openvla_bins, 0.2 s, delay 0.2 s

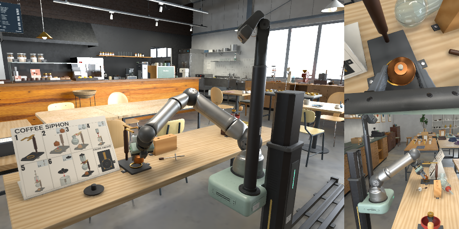R -175 223 1169, -27 61 75, 91 -9 41, 52. Base. Camera 525, 1 -98 -21

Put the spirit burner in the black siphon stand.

128 128 128 128 128 128 97 128 128 128
